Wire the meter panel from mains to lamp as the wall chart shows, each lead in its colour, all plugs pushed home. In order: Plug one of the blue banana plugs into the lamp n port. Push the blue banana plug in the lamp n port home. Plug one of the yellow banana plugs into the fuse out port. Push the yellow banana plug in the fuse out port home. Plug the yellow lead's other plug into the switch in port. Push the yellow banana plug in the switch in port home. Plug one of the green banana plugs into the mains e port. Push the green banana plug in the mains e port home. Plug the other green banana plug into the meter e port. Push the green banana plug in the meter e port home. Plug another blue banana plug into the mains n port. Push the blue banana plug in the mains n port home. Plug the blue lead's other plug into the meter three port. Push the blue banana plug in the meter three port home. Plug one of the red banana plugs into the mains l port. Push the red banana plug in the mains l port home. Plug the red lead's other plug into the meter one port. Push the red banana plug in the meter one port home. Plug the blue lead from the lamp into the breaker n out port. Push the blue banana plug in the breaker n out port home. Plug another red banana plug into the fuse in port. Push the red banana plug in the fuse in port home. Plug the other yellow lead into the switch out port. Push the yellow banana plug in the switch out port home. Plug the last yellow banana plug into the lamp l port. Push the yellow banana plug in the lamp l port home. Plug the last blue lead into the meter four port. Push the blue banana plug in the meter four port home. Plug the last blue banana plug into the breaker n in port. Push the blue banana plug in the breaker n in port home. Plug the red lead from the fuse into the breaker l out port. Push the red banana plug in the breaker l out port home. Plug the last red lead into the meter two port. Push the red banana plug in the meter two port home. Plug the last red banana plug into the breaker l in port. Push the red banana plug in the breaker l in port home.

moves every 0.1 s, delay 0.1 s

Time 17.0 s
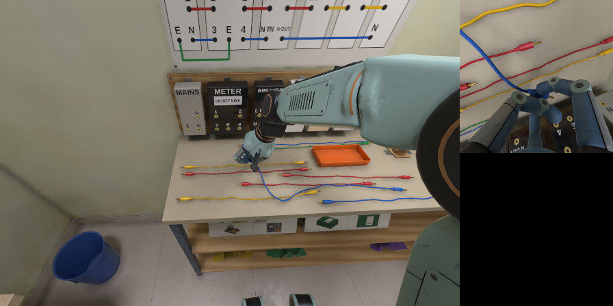C545 R521615357478595522434469569018t500528602i511503630m489503630e548515267

R550500513499511499500
R550500514499511499500
R550501514500511499500
R551501514500512499500
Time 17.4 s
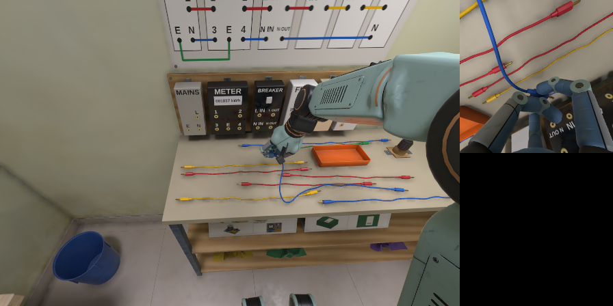C545 R540615362482596524444470578018t500528602i511503630m489502630e551516269

R550501513499511499500
R550500513499511499500
R551500514500511499500
R551500514500511499500
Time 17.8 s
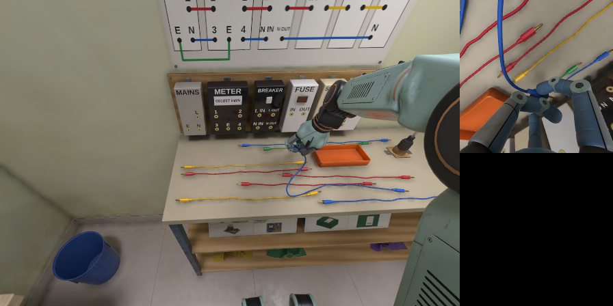C545 R566615368487596525460472587018t500528602i511503630m489502630e558520276

R550501514500512499500
R550501514500512499500
R550500514500511499500
R551500514499511499500
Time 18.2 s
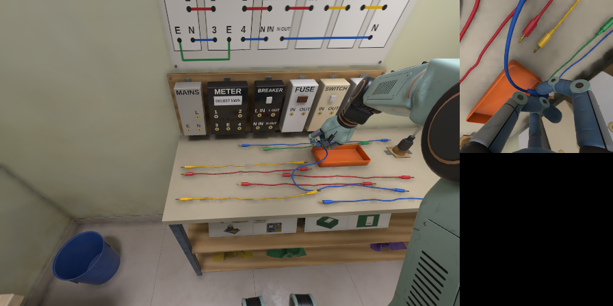C545 R586616374492596527474472592018t500528602i511503630m489502630e563524281

R550501514499511499500
R548501516500511499500
R537500522500508499500
R523500528500505499500
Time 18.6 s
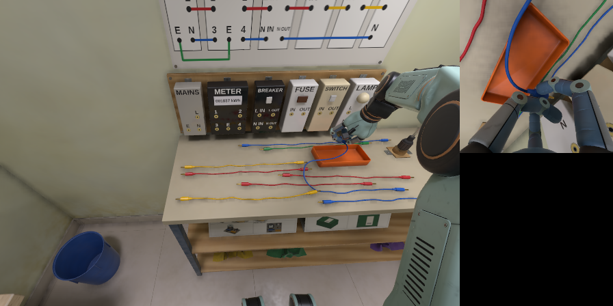C545 R610616381497596526491474596018t500528602i511503630m489502630e575536291

R510501525
R502501518501501499500
hold
R499500502
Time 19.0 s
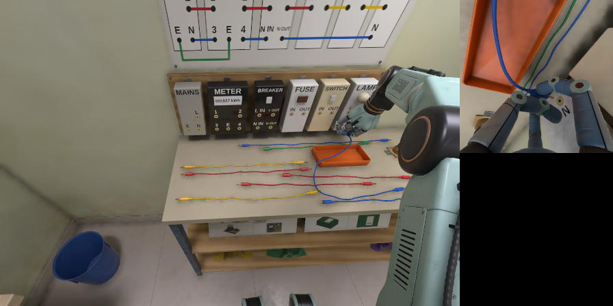C545 R614616390499597526494474596018t500528602i511503630m489502630e578543296

hold
hold
hold
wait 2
R503500503502499500500
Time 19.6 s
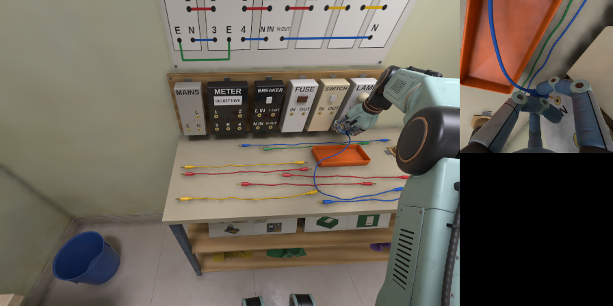C545 R614616391499596527494473596018t500528602i511503630m489503630e578543297

R504500506503498500500
R503500506502498501500
R500500505
R500500504
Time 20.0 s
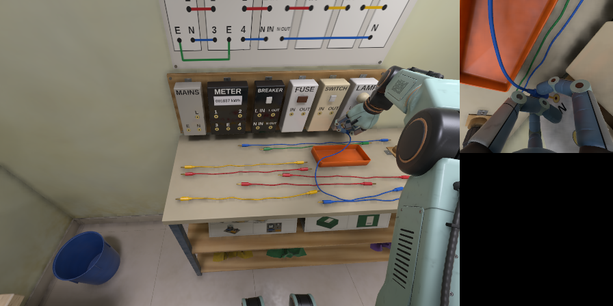C545 R615616393497596529492471595018t500528602i511503630m489503630e579545297

R500501503
R500500503
R499499504501500500500
R499499506504500500500
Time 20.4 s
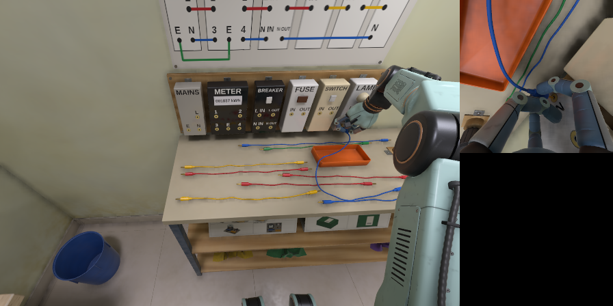C545 R615616395497596529492470595018t500528602i511503630m489503630e579546298

R500499507507501500500
R500498508508501500500
R499499508507501501500
R500500503
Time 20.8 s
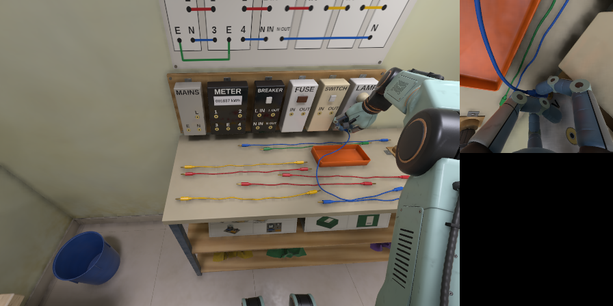C545 R615616397497593537493463593018t500528602i511501629m489501629e579544297

R500498500502500500500
R500499499
hold
R500499500
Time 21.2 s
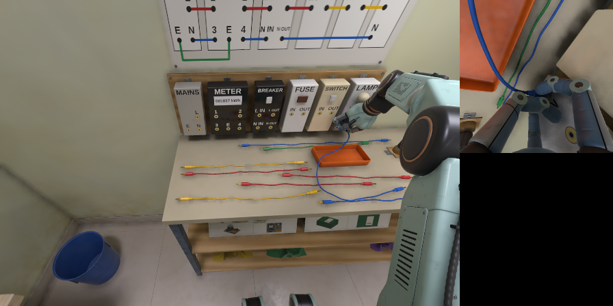C545 R615616397497591540493459591018t500528602i511501629m489501629e578542296

hold
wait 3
Ri512507506m488507506
Rt500500501i512511509m488511509
Ri511514508m489514508
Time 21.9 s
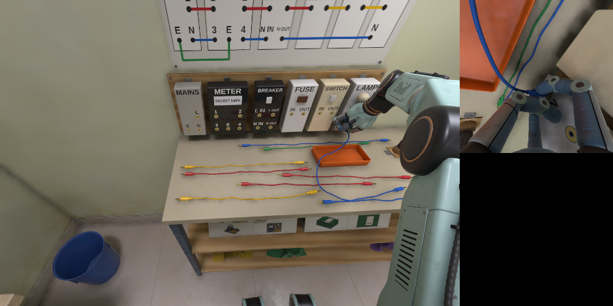C545 R615615397497591541493459591023t500528602i514504631m485504631e578542296

Ri500504504m501504504
Rt500500498i495497503m509499502
Ri494494502m509499502
Ri497497503m509499502
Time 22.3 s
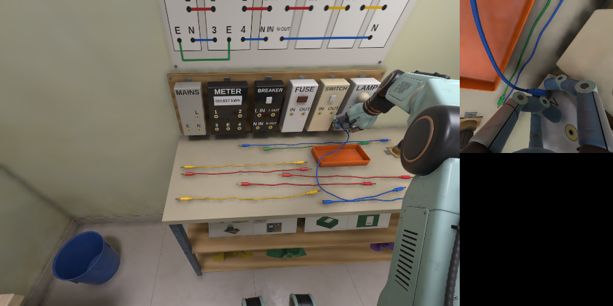C545 R615615397497591541494459591027t500528601i517509639m486508638e578542296

Ri501499504m508497501
Ri502501504m506496502
Rt500500501m499497503
Rm491500505
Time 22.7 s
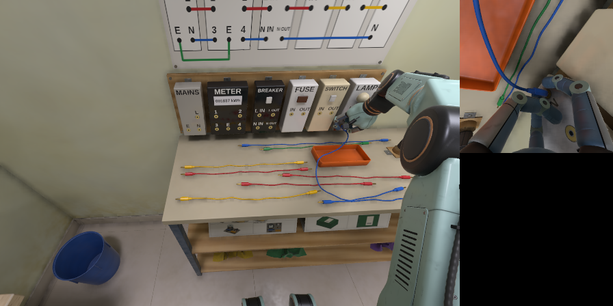C545 R615615397497591541493459591024t500528601i518509643m490506641e578542296

Rt500500502m482505506
Rt500500501i500500501m490505503
R500500499i499500502m499503501
R500498494502500500500m507503500
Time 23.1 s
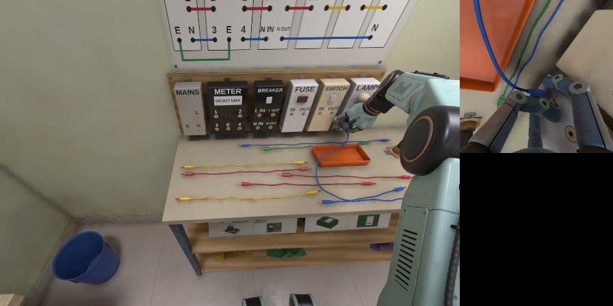C545 R615615397497591540493459591033t500529602i518509644m477508646e578542296

R500496488503501500500m511503499
R501493485504501500500m505501500
R501494486504501500500i499500501m500499500
R500497491
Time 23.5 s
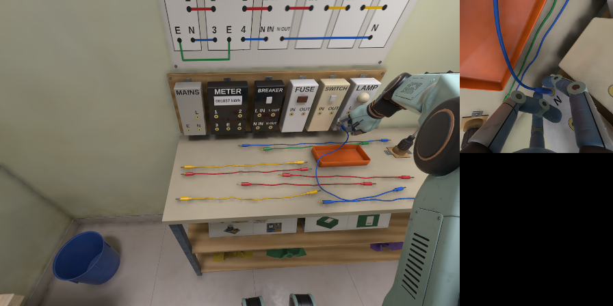C545 R615613392498589546495454589028t500528602i517509646m486511646e576535290

hold
hold
hold
R500500500i492496500m507495501
Ri484491491m516490491
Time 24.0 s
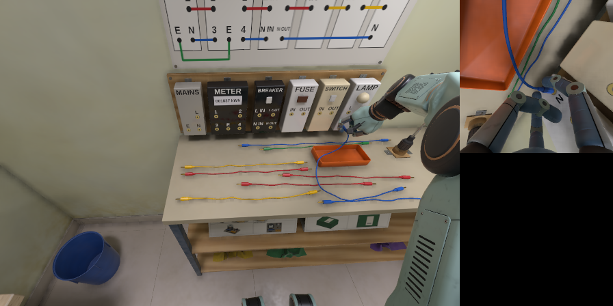C545 R615613391498589546495454589028t500529602i517509647m484510646e576534289

Ri484491490m516490490
Ri484491489m516491489
Ri484493489m516493489
Ri483495489m517495489
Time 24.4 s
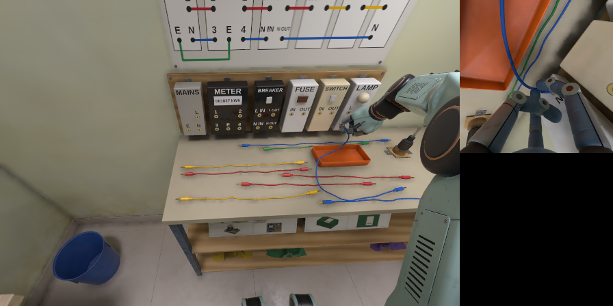C545 R615613391498589546495454589015t500528602i509502642m492502643e576534289

Ri483497489m517497489
Rt500500498
hold
hold
R500500503
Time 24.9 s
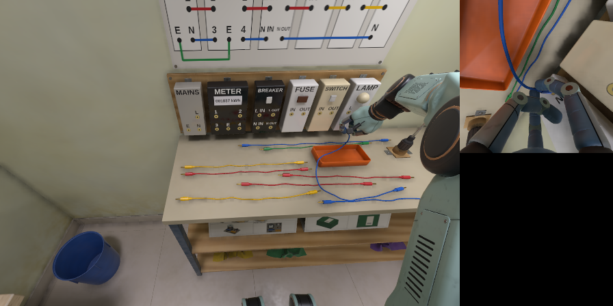C545 R615613391498589546495454589014t500528601i508501642m492501642e576534289

R500500507
R499499512
R499499515
R500500516
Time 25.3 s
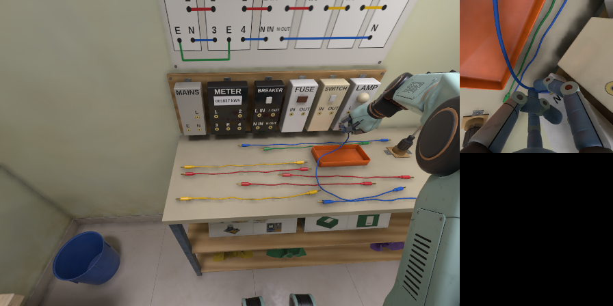C545 R615613394498589546495454589015t500528600i508497640m492497640e576536291

R499500516
R499499512t500500502
R499499509t500499500
Rt500499499
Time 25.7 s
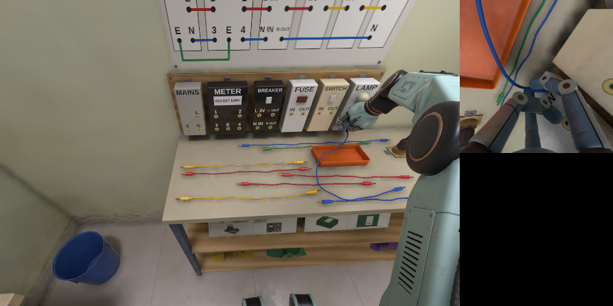C545 R615613398497589545495455589019t500528601i509491638m492491638e577539294

hold
R499499505
R500499500
R500499495
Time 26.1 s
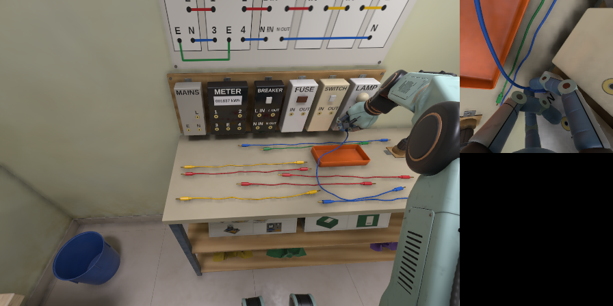C545 R615613398498589546495454589018t500527600i509491638m492491638e577539293

R500499496
R500499499
R500499500
hold
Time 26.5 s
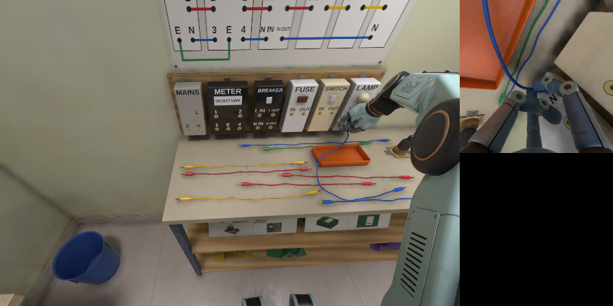C545 R615613396498589546495454589014t500527600i508496640m491496640e577537292

Ri504503502m496503502
Rt500500499i508504499m492504499
Ri508504499m492504499
Ri508504499m492504499
Rt500501501i508507504m492507504
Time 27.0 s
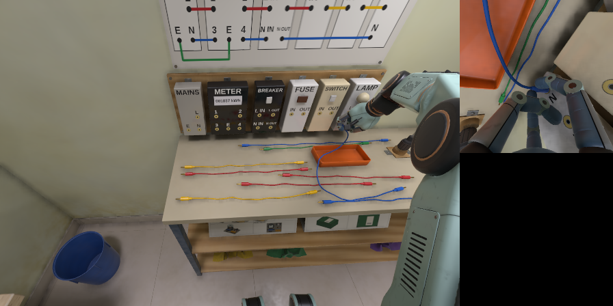C545 R615612396498589546495454589021t500527599i514500639m486499639e577537292

Rt500501502i502507505m498507505
Ri497505504m503506504
Rt500500502i497503503m504504503
Ri498502503
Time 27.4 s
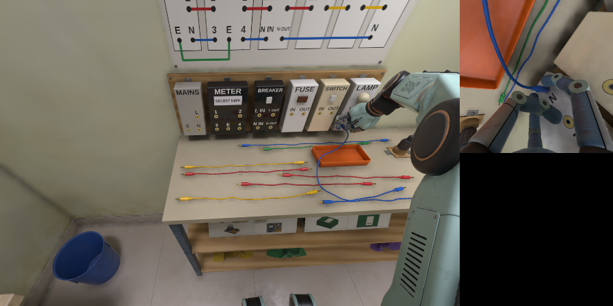C545 R615613396498589546495454589030t500528601i519507644m481507644e577537292

Rt500500501m501501502
hold
hold
R500494493t500477521i499500486m500500486
R500488485500501500500t500457530
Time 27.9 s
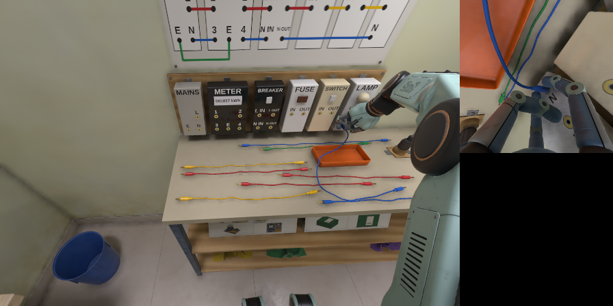C545 R615613396498589546495454589028t500528602i517509647m483509647e577537292

R495486479500505500500t500463523i501501489
R488489478499511500500t500477510
R482495482498515500500t500488503
R480501488498517500500
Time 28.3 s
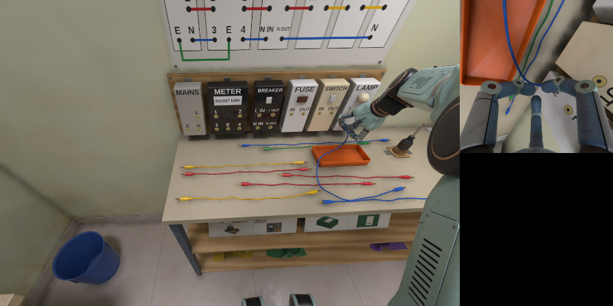C545 R612608388501589546502454589017t500488631i516509633m484509633e572529285

R479504492498518500500
R479504492498518500500
R479504491498518501500
R478505491498519501500
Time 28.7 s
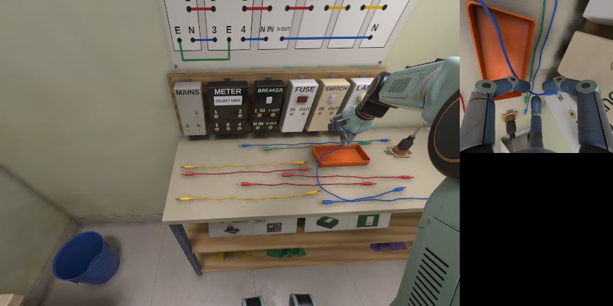C545 R604609383513590542526456586022t500481632i516509633m483509633e565524280

R479504492498519501500
R479504492498519501500
R479505492498518501500
R479505492498518501500
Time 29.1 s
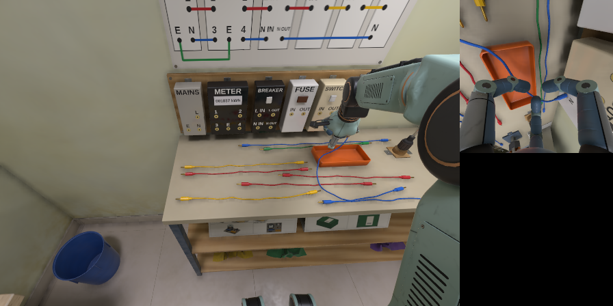C545 R593611378524591533553459575022t500481632i516509633m483509633e558522279

R480504492499519501500
R479504492499519501500
R479504492499518501500
R479505492499518501500
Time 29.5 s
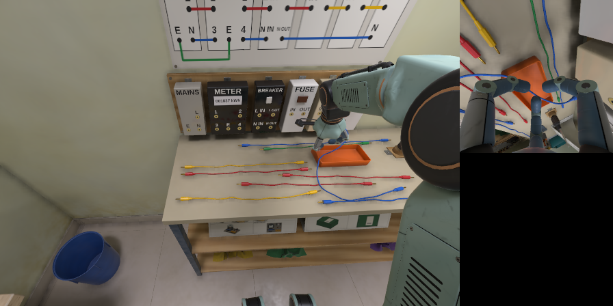C545 R585613375530592526570461560022t500481632i516509633m483509633e555522279

R479505492499518501500
R479505493499518502500
R479504493499519502500
R479504492499519501500
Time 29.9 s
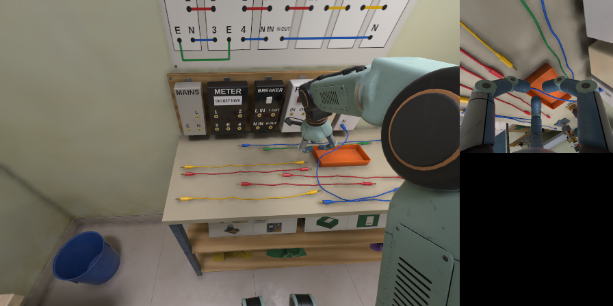C545 R576615372534593516584463539022t500481632i516509633m483509633e552523281

R479505492499518501500
R480505493499517502500
R484504494499514502500
R490502496500510501500
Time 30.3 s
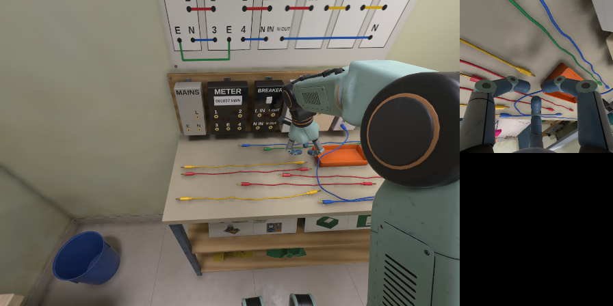C545 R567617368535594505593465514022t500481632i516509633m483509633e549526284

R495500498
hold
hold
hold
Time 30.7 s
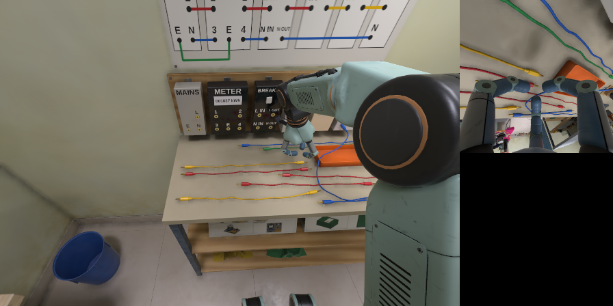C545 R564617367534594502594466506022t500481632i516509633m483509633e548526285

Rt500508507
Rt500512503
Rt500519492
Rt500522487
Rt500520486
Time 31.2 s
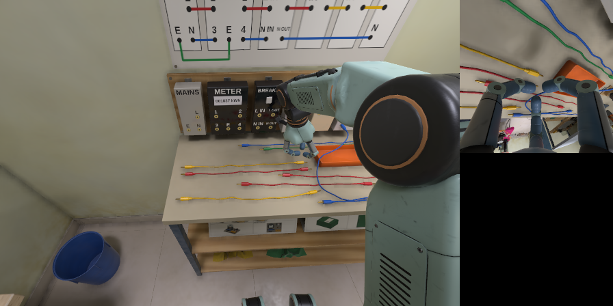C545 R564617367534594502594466506011t500497631i516509633m483509633e548526285

Rt500518484
Rt500517482
Rt500515482
Rt500509488
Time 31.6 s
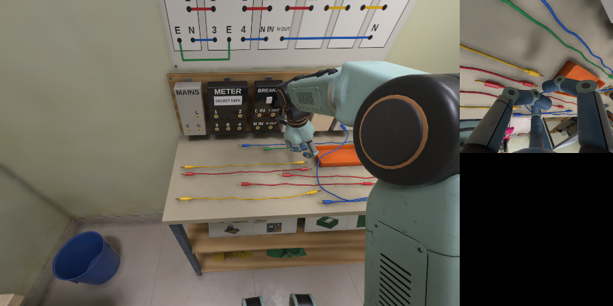C545 R564617367534594502594466506024t500522610i516509633m483509633e548526285

hold
hold
R500507500
R500515500500501500500
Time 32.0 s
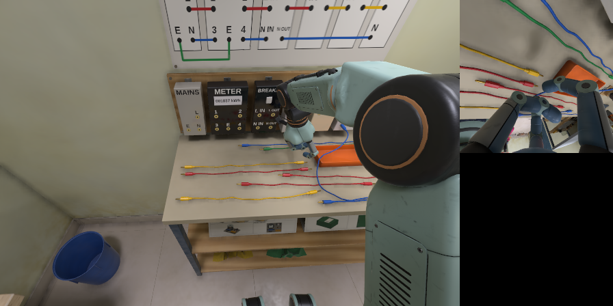C545 R564617367534594502594466506028t500528602i516509633m483509633e548526285

R500520501t500500501
R500523500500501500500
R500521500
R499517500
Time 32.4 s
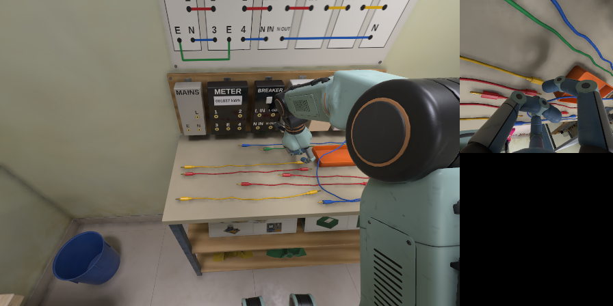C545 R564625367534594502594466505028t500528602i516509633m483509633e548529288

R499511500t500500498
R500506500
R500503503
R500501506
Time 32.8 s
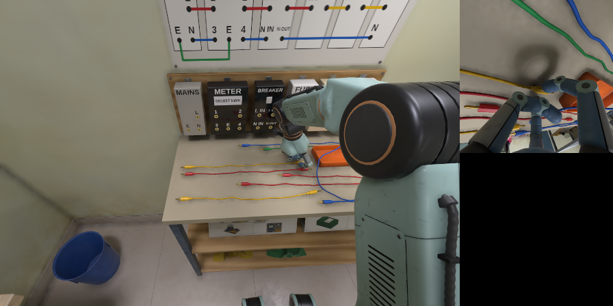C545 R564631367534594502594466505028t500528601i516509633m483509633e548531290

R500500508
R500500507t500500501
R500502504
R500504501t500500502
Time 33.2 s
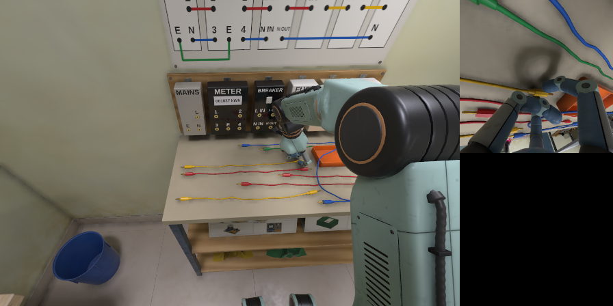C545 R564631370534594502594466505028t500528601i516509633m483509633e548532292

R500503500
hold
Rt500500498
hold
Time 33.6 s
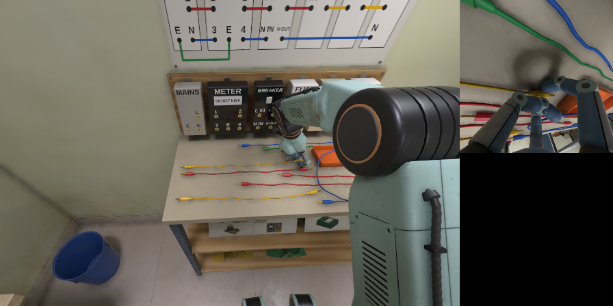C545 R564632370534594502594466505028t500528603i516509633m483509633e548533292

Ri492496502m508496502
Ri492495501m508496501
Ri490494495m513493490
Rt500500501i492495501m513493489
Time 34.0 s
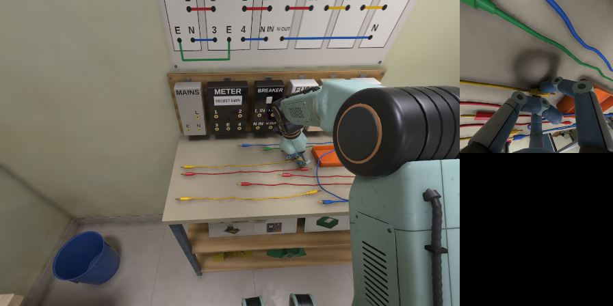C545 R564632370534594502594466505021t500528600i512507634m488507634e548533292

Ri487493489m513494490
Rt500500502i486495489
hold
Ri487499491m513499492
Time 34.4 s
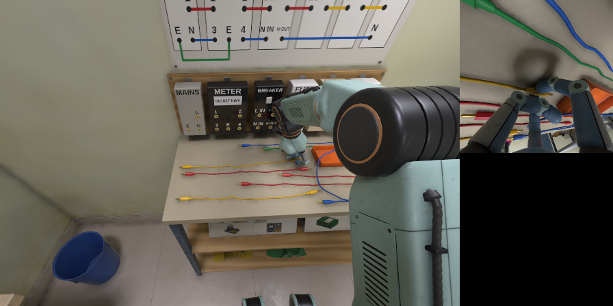C545 R564632370534594502594466505018t500528602i510502632m488501632e548533292

Rt500500498i487499492
hold
hold
R500489500
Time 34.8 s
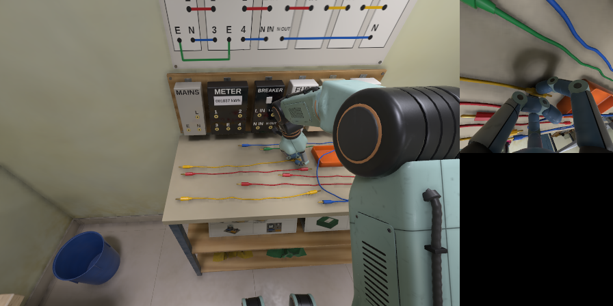C545 R564632370534594502594466505018t500528601i510502632m488501631e548533292

R500478500500498500500
R501474501500492500500
R502474503499485501500
R503478503499482501500
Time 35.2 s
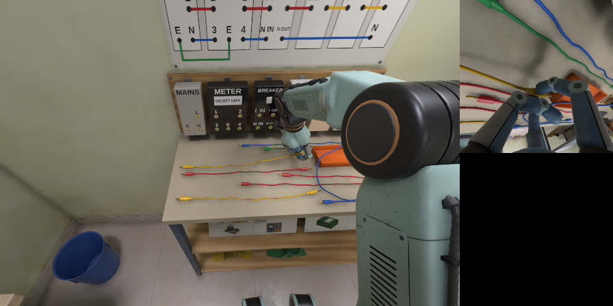C545 R564621371533594505593467516018t500528600i510502632m488501631e548529287

R503484503500482501500
R503488503500482501500
R503490503500481501500
R503490503500481501500
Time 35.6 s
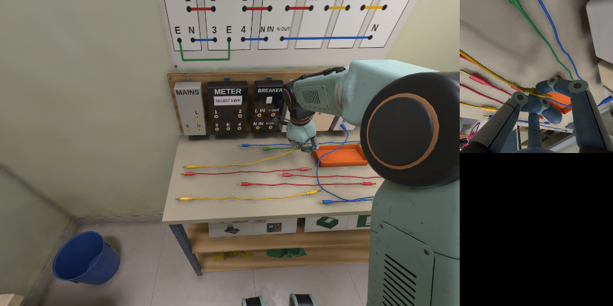C545 R565615372529595514585468542017t500528601i510502632m488501631e550524282

R503491503499482501500
R503492503499482501500
R503492503500481501500
R503492503500481501500
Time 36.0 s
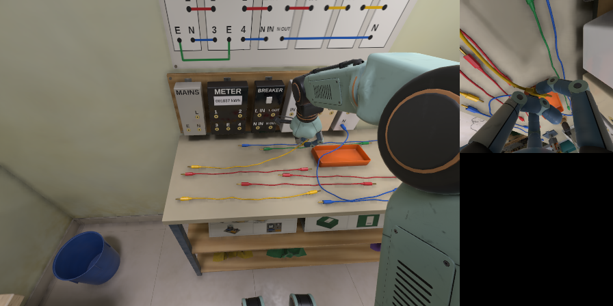C545 R567612374523595521570469565018t500528600i510502632m488501631e551522279

R503492503499481501500
R503492503499481501500
R504492504500482501500
R503492504500482501500
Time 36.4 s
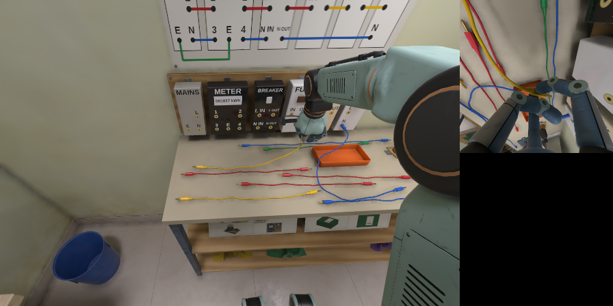C545 R568608375515596525548470582017t500528601i510502632m488501631e553521277

R503492503499481500500
R503491504499481500500
R503491505499482501500
R504492507499482500500
